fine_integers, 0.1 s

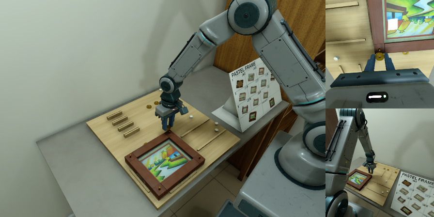R 546 81 91, 0 0 -100, 13 99 0, 27. Base. Camera 140 612 731, 49 -60 -63, -75 -66 4
54644,8142,9075,-2051,-31333,-38,2663,0,0,0

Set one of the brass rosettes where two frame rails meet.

53468,8380,8764,-2046,-31329,42,0,15,0,1
